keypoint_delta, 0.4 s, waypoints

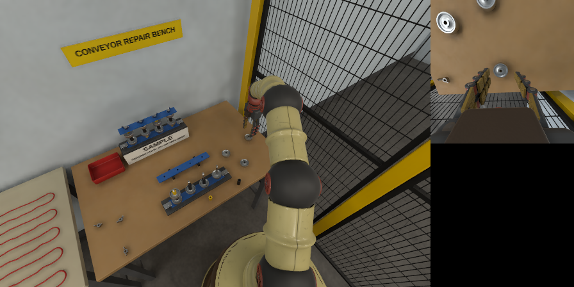R 200 858 777, 0 100 0, -54 0 84, 62. Base. Camera 938, 0 79 62, 100 0 0

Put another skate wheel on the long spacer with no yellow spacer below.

R504555497501499500501499500 B500500500
